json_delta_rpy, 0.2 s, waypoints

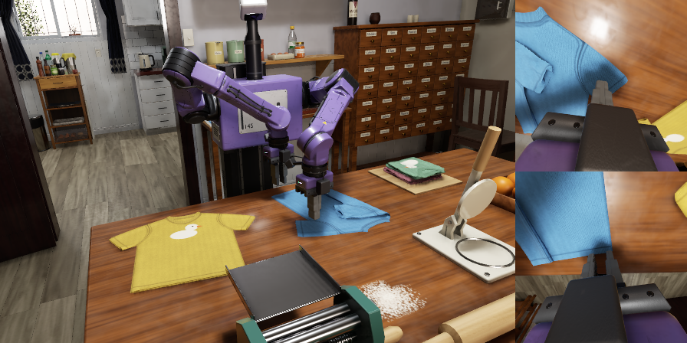R 334 -29 66, 1 -1 -100, 20 -98 1, 20. L 578 -29 53, 0 0 -100, 20 -98 0, 0. Base. Camera 1381 -471 531, -88 31 -35, 35 94 -5

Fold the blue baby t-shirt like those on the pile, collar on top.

{"right": {"position": {"x": 0.0, "y": 0.1, "z": 0.3}}, "left": {"position": {"x": 4.9, "y": -25.6, "z": -5.7}, "rotation": {"roll": -0.1, "pitch": -0.2, "yaw": -0.1}}}
